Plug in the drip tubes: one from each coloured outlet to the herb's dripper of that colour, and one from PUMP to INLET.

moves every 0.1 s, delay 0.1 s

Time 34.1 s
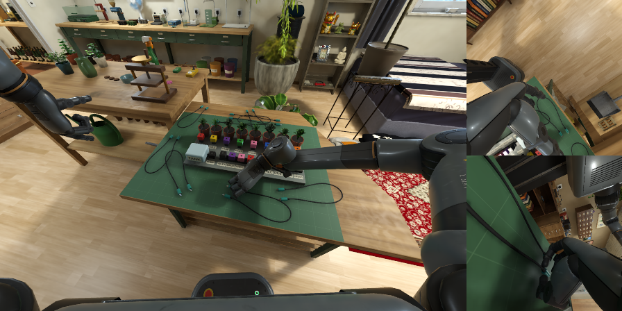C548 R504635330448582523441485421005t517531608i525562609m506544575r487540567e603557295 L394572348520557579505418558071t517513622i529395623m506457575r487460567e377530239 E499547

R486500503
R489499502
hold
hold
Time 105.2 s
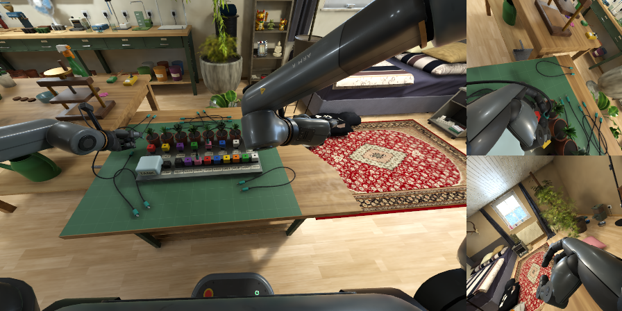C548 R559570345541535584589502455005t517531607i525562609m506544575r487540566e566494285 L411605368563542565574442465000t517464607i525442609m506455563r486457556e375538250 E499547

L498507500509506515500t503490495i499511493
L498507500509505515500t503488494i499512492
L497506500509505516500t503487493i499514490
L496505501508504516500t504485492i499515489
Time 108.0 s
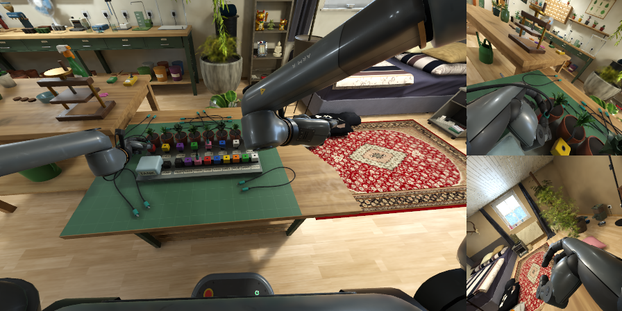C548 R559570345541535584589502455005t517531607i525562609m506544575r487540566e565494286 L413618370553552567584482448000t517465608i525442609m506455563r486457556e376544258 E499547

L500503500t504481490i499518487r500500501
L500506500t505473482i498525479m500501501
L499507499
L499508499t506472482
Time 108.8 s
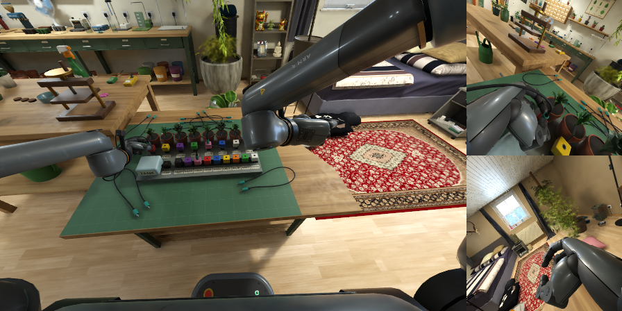C548 R559570345541535584589502455005t517531607i525562609m506544575r487540566e565494286 L413618371553552567584482448000t515464607i525443609m506455563r486457556e376545258 E499547

L498508500
L498510500
L497513500
L497515500
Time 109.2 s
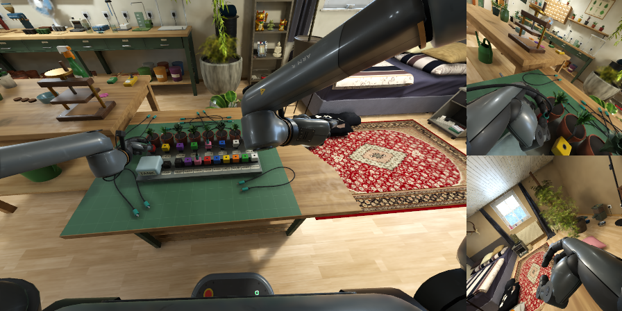C548 R559570345541535584589502455005t517531607i525562609m506544575r487540566e565494286 L412619371553552567583483448000t515464607i525443609m506455563r486457556e375545259 E499547

L497516500
L497515500
hold
hold
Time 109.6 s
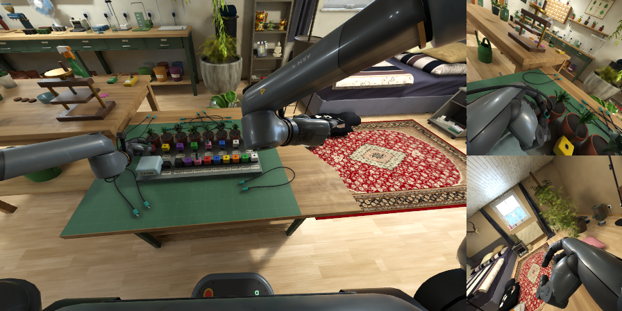C548 R559570345541535584589502455005t517531607i525562609m506544575r487540566e565494286 L412620371553552567583483448000t516465608i525443609m506455563r486457556e375546259 E499547

hold
hold
L499506500499500500500t504480489i499518488
L500501500500500500500t501495498i500505498
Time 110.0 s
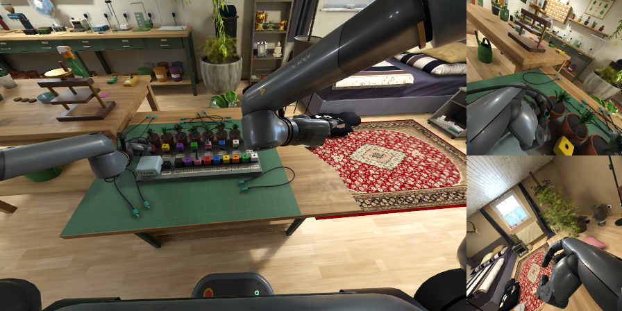C548 R559570345541535584589502455005t517531607i525562609m506544575r487540566e565494286 L412620371553552567583482448000t516464608i525443609m506455563r486457556e375546259 E499547

L500500500t500501500i500499500
Lt500502500
L499498500t500503500i500497500
L499496500t500503500i500497500
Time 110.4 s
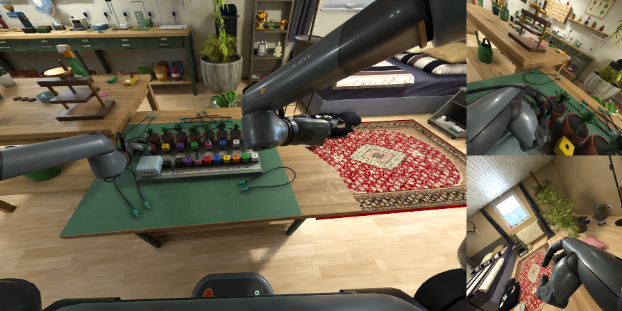C548 R559570345541535584589502455005t517531607i525562609m506544575r487540566e565494285 L413620370553552567583483448001t516466608i525442609m506455563r486457556e376546258 E499547

L498491498t500503500i500497500
L498486496m500500501r500500501
L497477495t501501500m500501505r500501505
L497472495t501500500m500502507r500503506
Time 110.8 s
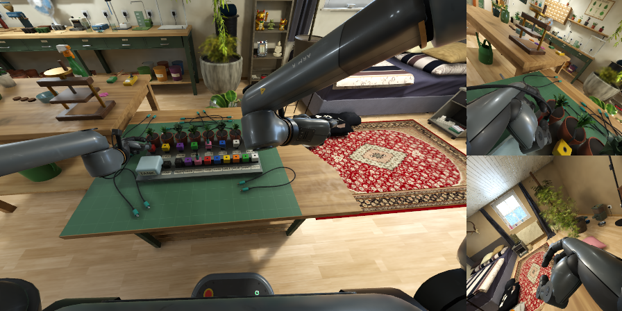C548 R559570345541535584589502455005t517531607i525562609m506544575r487540566e565494285 L412614369553552567583483448006t516469608i525439609m506456565r487458558e375542254 E499547

L497481497m500501507r500502507
L499494498m500499506r500501505
L500500500m500499504r500500504
Lm500499503
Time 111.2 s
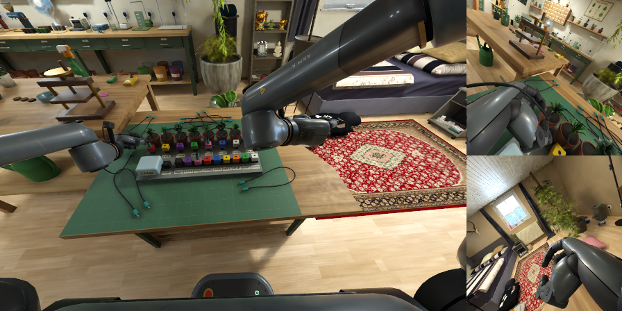C548 R559570345541535584589502455005t517531607i525562609m506544575r487540566e565494285 L411609368553552567583483448005t517469608i525438609m506456573r487460565e375540252 E499547

hold
Lm500500501
hold
L500498499
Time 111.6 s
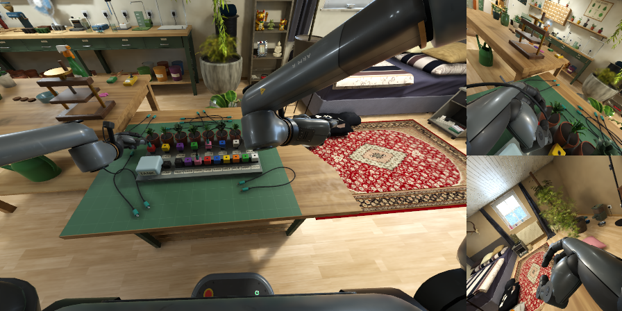C548 R559570345541535584589502455005t517531607i525562609m506544575r487540566e565494285 L411609368553552567583483448005t517469608i525438609m506456575r487460566e375540252 E499547

L499490493502503500500
L499480486505507499500
L499471476507510497500
L499467469508513496500
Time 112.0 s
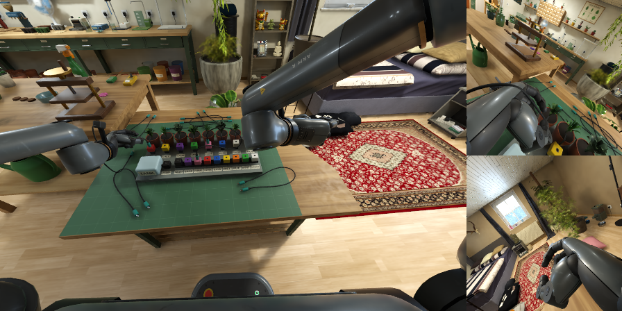C548 R559570345541535584589502455005t517531607i525562609m506544575r487540566e565494285 L411601362560547565578484440005t517469608i525438609m506456575r487460566e375535243 E499547

L499466466508515497500
L499465463508515497500
L501468461507515497500e513482461
L502470461507515496500e516481465
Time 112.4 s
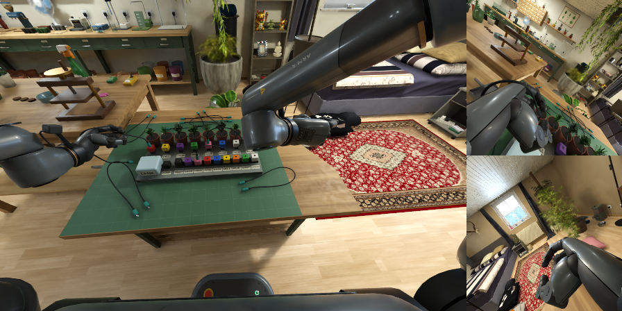C548 R559570345541535584589502455005t517531607i525562609m506544575r487540566e565494286 L411587347575536555562489423005t517469608i525438609m506456575r487460566e379526225 E499547

L502473461507514496500e518481468
L504475459507514497500
L505477456506513497500
L506479456505513497500e523483475
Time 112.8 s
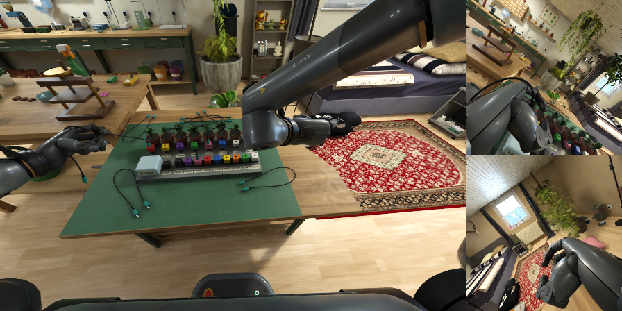C548 R559570345541535584589502455005t517531607i525562609m506544575r487540566e566494285 L413575329586527543546494411006t517469608i525438609m506456575r487460566e388519211 E499547

L505483463504511498500
L504488472503508499500
L502493484i500501499
hold
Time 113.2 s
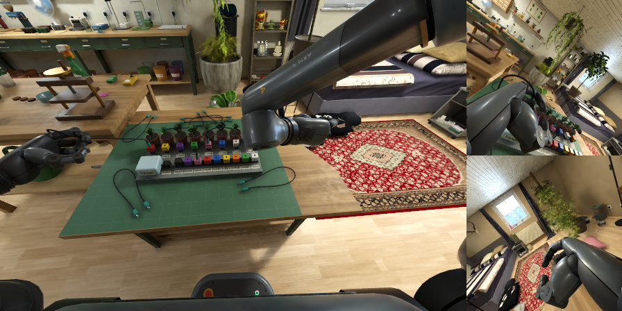C548 R559570345541535584589502455005t517531607i525562609m506544575r487540566e565494285 L415570317591524534535497407006t517469608i525438609m506456575r487460566e395514205 E499547

L500500499
hold
hold
L500499499500500500500 B502500498
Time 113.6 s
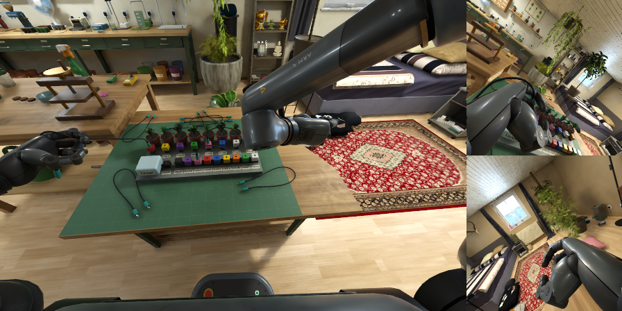C548 R559570345541535584589502455005t517531607i525562609m506544575r487540566e566494285 L415570316591524533535497406005t517469608i525438608m506456575r487460566e395514205 E499547

B509500487
B521499470
L502501504500500500500 B533499451
R503503505 Li500500501 B541498441
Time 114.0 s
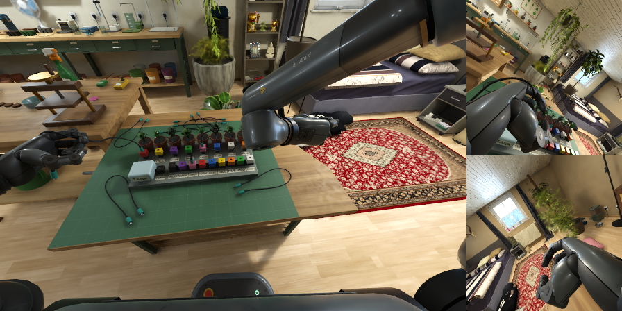C548 R559569345541534584589502455005t517531607i525562609m506544575r487540566e566494286 L415569317591523533535497406005t517469608i525439608m506456575r487460566e395514206 E499547

B544497436
B543497437
B537498448
B528499464
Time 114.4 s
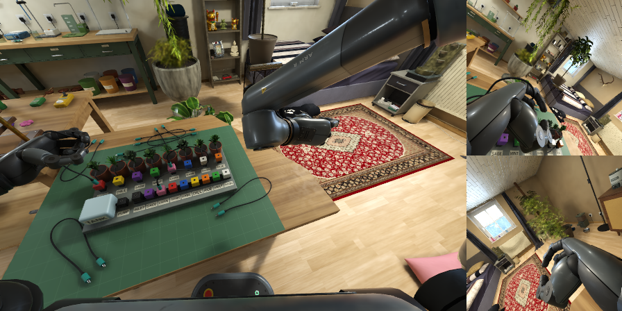C548 R559570345541535584589502455005t517531607i525562609m506544575r487540566e566493284 L416570316591524533535497406006t517469608i525438609m506456575r487460566e394514204 E499547

B515499481
R498498497 L498499496
Li500501499
hold
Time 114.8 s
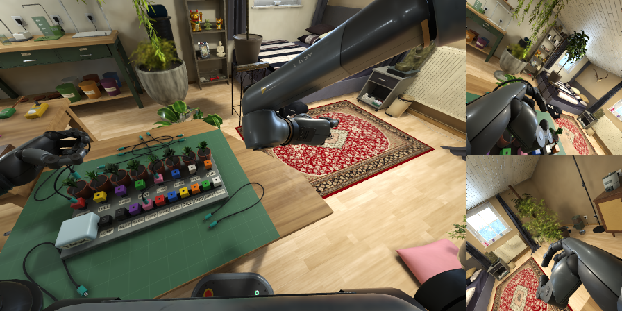C548 R559570345541535584589502455005t517531607i525562609m506544575r487540566e566494285 L415570316591523533535497406005t517469608i525438609m506456575r487460566e395514205 E499547

hold
hold
Lm500500501
hold
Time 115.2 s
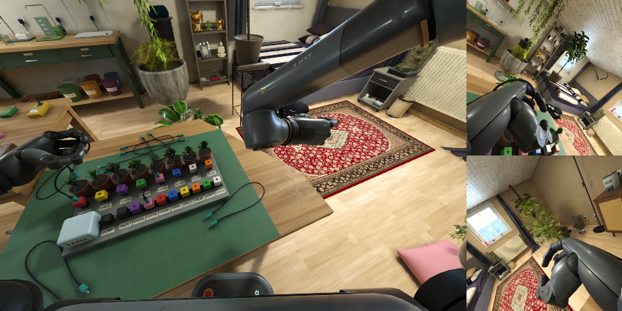C548 R559570345541535584589502455005t517531607i525562609m506544575r487540566e566494285 L415570316591523533535497406005t517469608i525439609m506456575r487460566e395514204 E499547

hold
Li500499500
hold
hold
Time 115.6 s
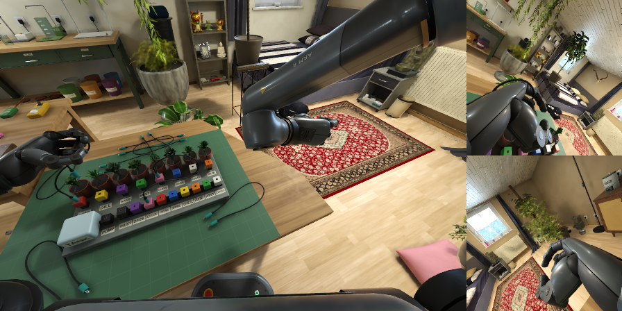C548 R559570345541535584589502455005t517531607i525562609m506544575r487540566e566494285 L415570316591523533535497406005t517469608i525438609m506456576r487460566e395514205 E499547

L497498502500498498500
L492495507499494495500i500500501m500500499
L485493511499489492500
L479491515499485489500i500501500
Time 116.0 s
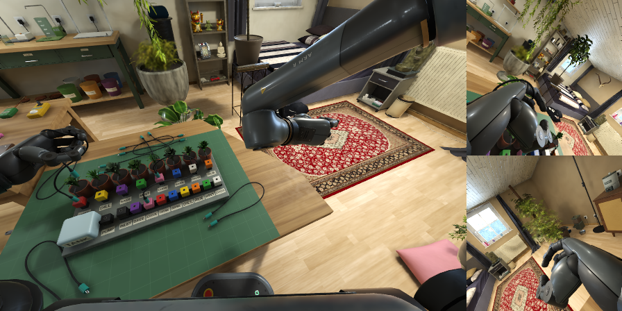C548 R559570345541535584589502455005t517531607i525562609m506544575r487540566e566494285 L412568319590518541543493410006t517469608i525438609m506456575r487460566e394515205 E499547

L471489517498481485500
L464489518497477481500
L456490517496474477500
L449493514495471473500
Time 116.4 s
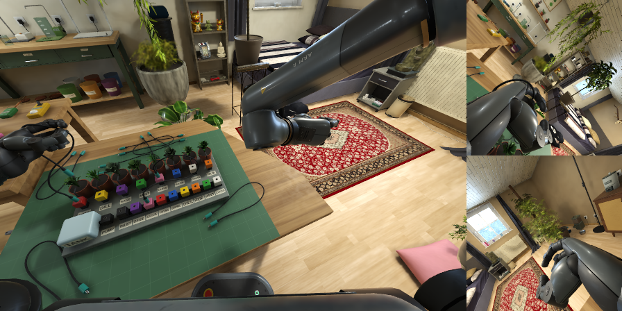C548 R559570345541535584589502455005t517531607i525562609m506544575r487540566e566494285 L396563328573498568565474429005t517469608i525438609m506456575r487460566e393516204 E499547

L443498510494469470500e497509495
L440504505494468466500
L438511498494468462500
L440518491493468459500e496509497
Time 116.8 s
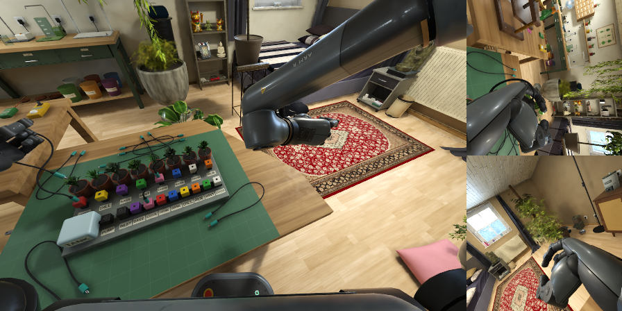C548 R559570345541535584589502455005t517531607i525562609m506544575r487540566e566494285 L369564332528480594566434466005t517469608i525438609m506456575r487460566e392520203 E499547

L446525486493468455500e496511496
L454531480493469452500e496511498
L461535475494469449500e497508498
L470536473496469448500e497506500
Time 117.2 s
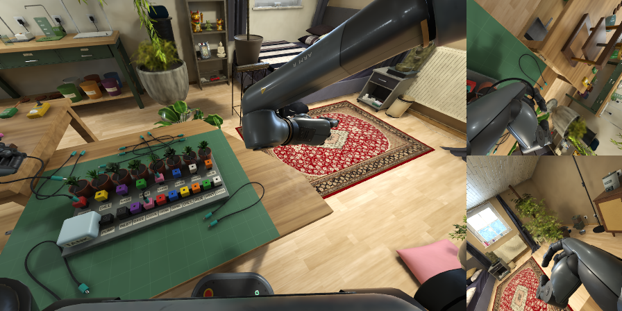C548 R559570345541535584589502455005t517531607i525562609m506544575r487540566e566494285 L346577324470492595513401496005t517469608i525438609m506456575r487460566e390524202 E499547

L480536472498469446500
L490532473499469446500m500500501
L498525476499471448500
L505519480500474450500
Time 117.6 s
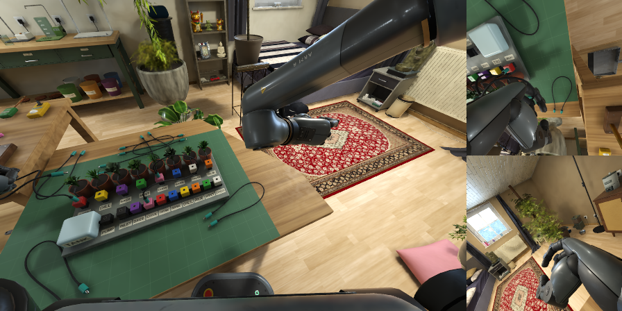C548 R559570345541535584589502455005t517531607i525562609m506544575r487540566e566494285 L340593311440535572439422488005t517469608i525438609m506456575r487460566e389526202 E499547

L509512484502477454500
L511505488502479457500
L511498491502482461500m500499500
L510494494503486466500
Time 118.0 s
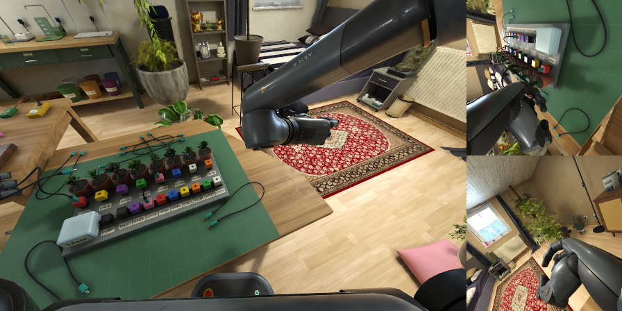C548 R559570345541535584589502455005t517531607i525562609m506544575r487540566e566494285 L345596305455570555411474462005t517469608i525438609m506456575r487460566e388527202 E499547

L508492495503489470500
L506491497503491476500
L504492498502493482500
L503493499502496487500
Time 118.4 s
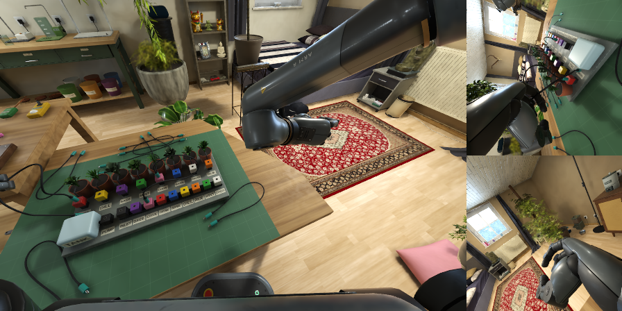C548 R559570345541535584589502455005t517531607i525562609m506544575r487540566e566494285 L348593304477581553415509449006t517469608i525438609m506456575r487460566e388528202 E499547

L502496499501498492500m500501499
Le499505498
hold
hold
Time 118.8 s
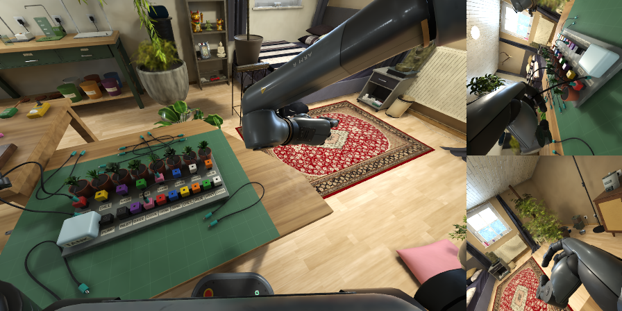C548 R559570345541535584589502455005t517531607i525562609m506544575r487540566e566494285 L349592303482582553417516447005t517469608i525439609m506457574r487460566e387530202 E499547

hold
Lm500500501
hold
L500505500t500503500i500497500
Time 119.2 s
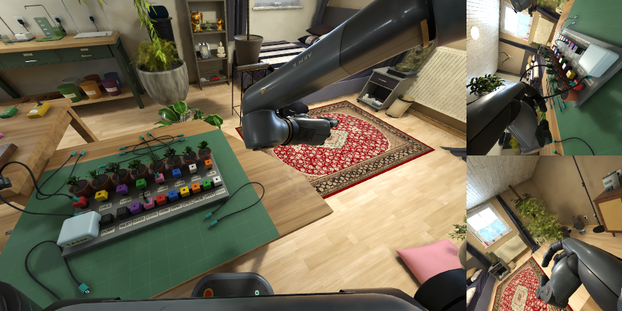C548 R559570345541535584589502455005t517531607i525562609m506544575r487540566e566494285 L349592303481582553416515447005t517469608i525439609m506457575r487460566e387530202 E499547

L500520499
L500535500
L500543500e491504513
L500544500e491498518
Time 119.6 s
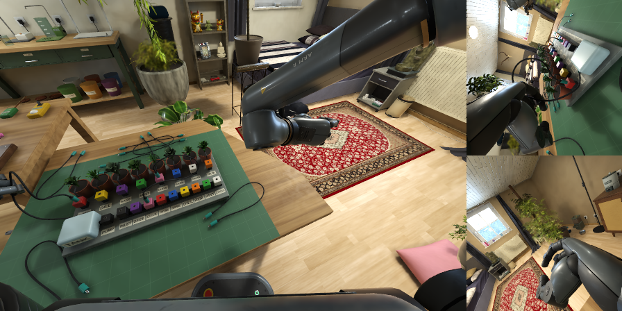C548 R559570345541535584589502455005t517531607i525562609m506544575r487540566e566494285 L349605303482582554417516447009t517472608i526436609m506457575r487460566e385532205 E499547

L500538500t501500500e492498517
L500526500e494500513
L500512499e497499507
Lm500499500
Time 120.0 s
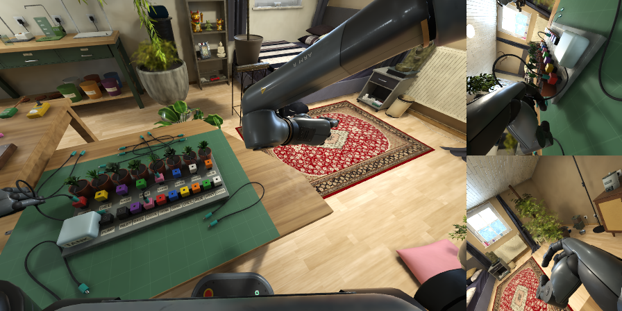C548 R559570345541535584589502455005t517531607i525562609m506544575r487540566e566494285 L349617303482582554417516447009t517472608i526436609m506457575r487460566e382531211 E499547

hold
hold
hold
hold
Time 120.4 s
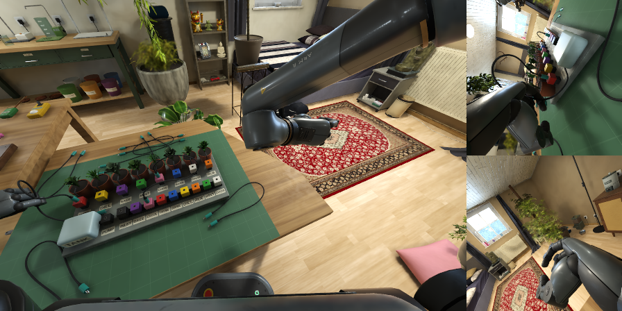C548 R559570345541535584589502455005t517531607i525562609m506544575r487540566e566494285 L349617303481582554417516447010t518472608i526435609m506456575r487460566e382531211 E499547

hold
hold
hold
hold
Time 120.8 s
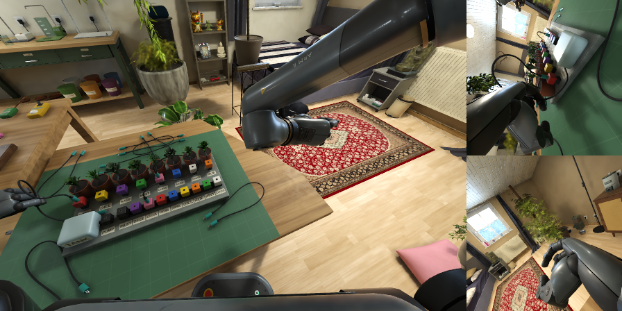C548 R559570345541535584589502455005t517531607i525562609m506544575r487540566e566494285 L349617303481582554417516447010t518472608i526435609m506456575r487460566e382531211 E499547

Lm500500499
Lt500499500i500502500
Lt500495500i500505500m500501500
Lm500500501
Li500505500
Li500505500
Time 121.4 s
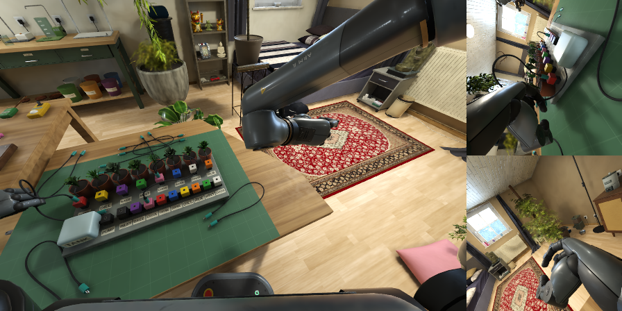C548 R559570345541535584589502455005t517531607i525562609m506544575r487540566e566494285 L349617303481582554417516447003t518468608i525440609m506456575r487460566e382531211 E499547

Lt500498500i500505500
Lt500498500i500506500
Lt500497500i500506500
Lt500496500i500506499
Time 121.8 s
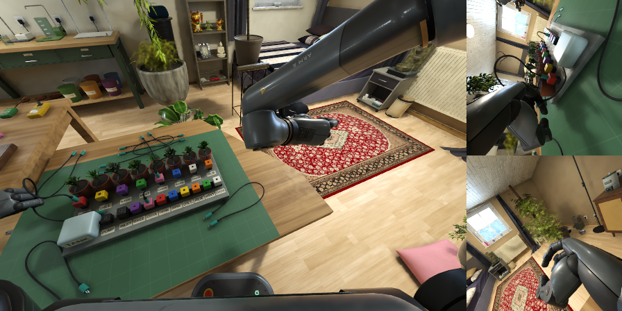C548 R559570345541535584589502455005t517531607i525562609m506544575r487540566e566494285 L349617303481582554417516447000t518466608i525446610m506456575r487460566e382531211 E499547

Lt500496500i500506499
Lt500496500i500505498
Lt500495500
hold
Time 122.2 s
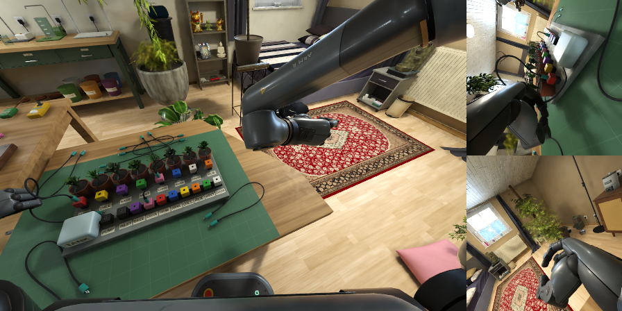C548 R559570345541535584589502455005t517531607i525562609m506544575r487540566e566494285 L349617303481582554417516447000t517462608i524450609m506456575r487460566e382531211 E499547

Lt500494499
Lt500494499
Lt501494499
L500497500t501497498i500502498
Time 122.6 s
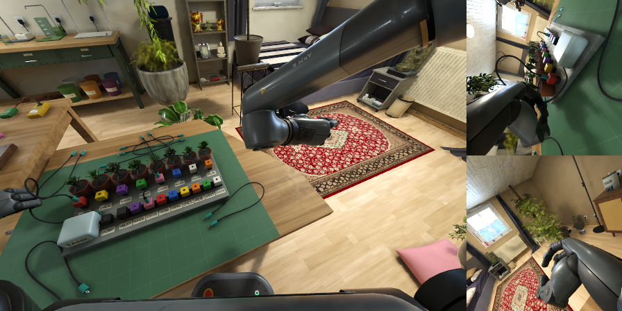C548 R559570345541535584589502455005t517531607i525562609m506544575r487540566e566494285 L349617303481582554417516447000t516459609i524449610m506456575r487460566e382531211 E499547

L500485500499501500500t502494496i500506496m500500498r500500499
L501471500498502499500t502491494i499509494m500500497r500500497
L502457500498503499500t502489494i499511493
L505449500497504499500m500500497r500500497
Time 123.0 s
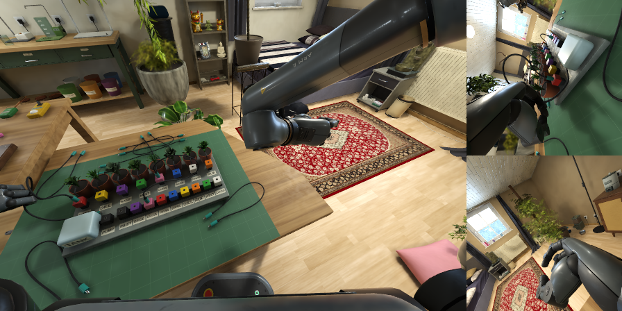C548 R559570345541535584589502455005t517531607i525562609m506544575r487540566e566494285 L349608303483583552416515448000t516458608i524450609m506456573r487460564e384528209 E499547

L511448500497504499500t503490495m500500497r500500497e510489491
L517450500497504498500m500500497r500500497e511490489
L524453500497504498500m500500497r500500497e512489490
L529456501497504499500m500500497r500500497e513488490
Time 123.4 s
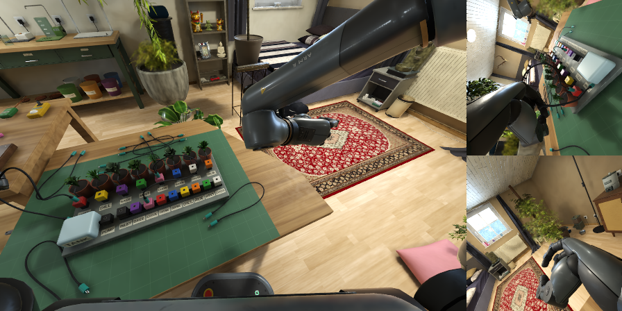C548 R559570345541535584589502455005t517531607i525562609m506544575r487540566e566494285 L355586303487586549413514453000t516458607i524450609m506456570r487460561e390522204 E499547

L532457504497505499500m500500497e511490493
L531456507497505498500m500500497r500499498
L526456513496504498500m500500497
L521460516497504499500m500500497r500499499
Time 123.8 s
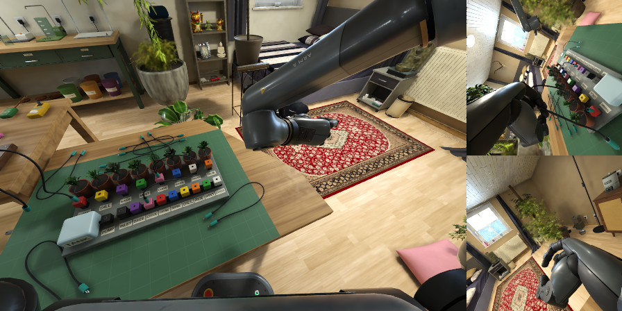C548 R559570345541535584589502455005t517531607i525562609m506544575r487540566e566494285 L368567305491589545410513458000t516458607i524450609m506455566r487459558e393518203 E499547

L512476511r500499499
L504492503r500499499
Lr500499499
hold
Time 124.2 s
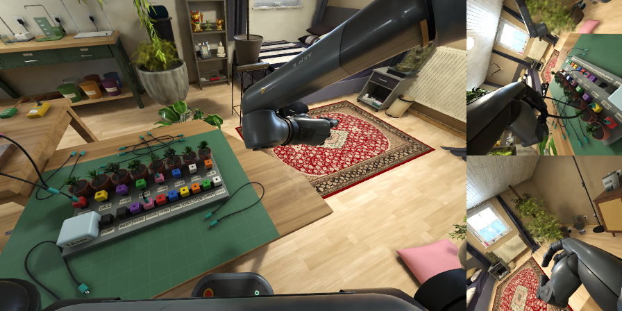C548 R559570345541535584589502455005t517531607i525562609m506544575r487540566e566494285 L372559308493590543409512460000t516458607i524450609m506455563r487458557e393517204 E499547

hold
hold
hold
hold
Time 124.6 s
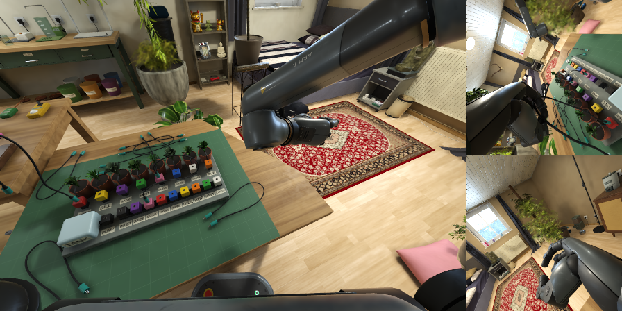C548 R559570345541535584589502455005t517531607i525562609m506544575r487540566e566494285 L372559308493590544409512460000t516458607i524451609m506455563r486457556e393517204 E499547

hold
hold
hold
hold
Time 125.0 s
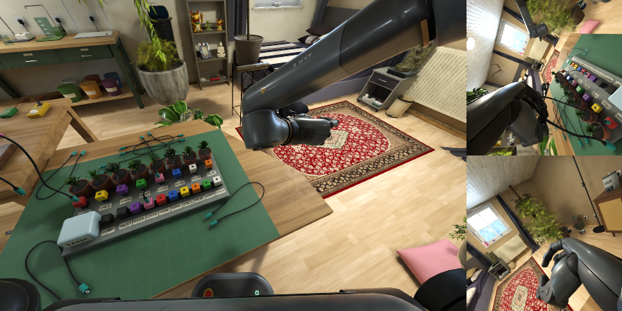C548 R559570345541535584589502455005t517531607i525562609m506544575r487540566e566494285 L372559308493590544409512460000t516458607i524451609m506455563r486457556e393517204 E499547

hold
hold
hold
hold
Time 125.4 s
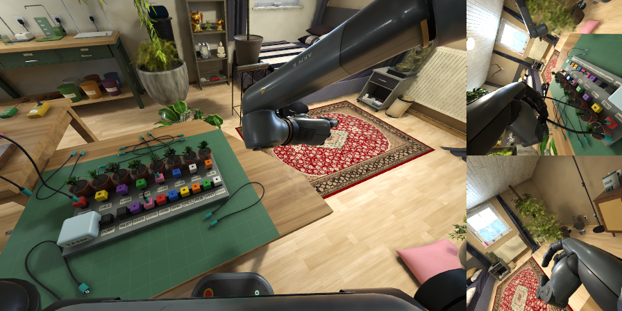C548 R559570345541535584589502455005t517531607i525562609m506544575r487540566e566494285 L372559308493590544409512460000t516458607i524451609m506455563r486457556e393517204 E499547

hold
hold
hold
hold
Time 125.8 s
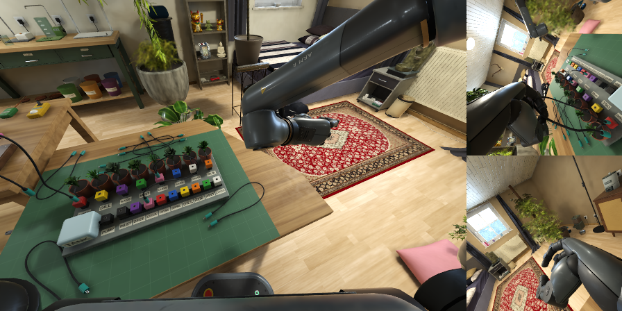C548 R559570345541535584589502455005t517531607i525562609m506544575r487540566e566494285 L372559308493590544409512460000t516458607i524451609m506455563r486457556e393517204 E499547

hold
hold
hold
hold
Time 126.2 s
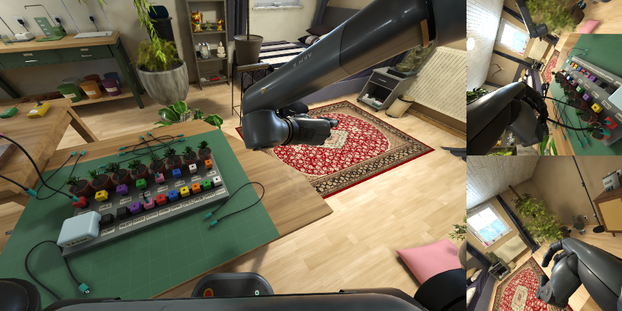C548 R559570345541535584589502455005t517531607i525562609m506544575r487540566e566494285 L372559308493590544409512460000t516458607i524451609m506455563r486457556e393517204 E499547

hold
hold
hold
hold
hold
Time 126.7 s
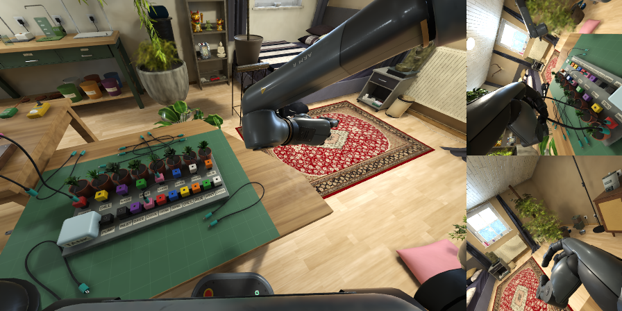C548 R559570345541535584589502455005t517531607i525562609m506544575r487540566e566494285 L372559308493590544409512460000t516458607i524451609m506455563r486457556e393517204 E499547

hold
hold
hold
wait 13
B498500499
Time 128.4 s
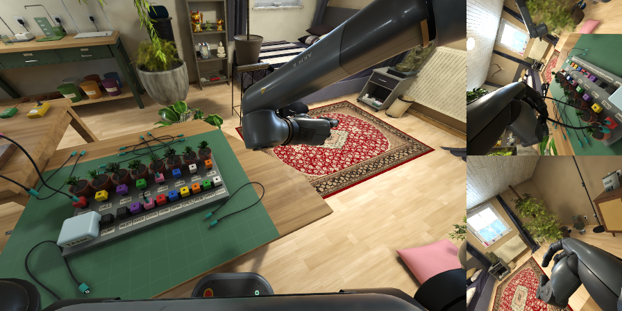C548 R559570345541535584589502455005t517531607i525562609m506544575r487540566e566494285 L372559308493590544409512460000t516458607i524451609m506455563r486457556e393517204 E499547

B491500495
B479500487
L500499497500500500500 B466501476
R501497495 L501498496 B455502464
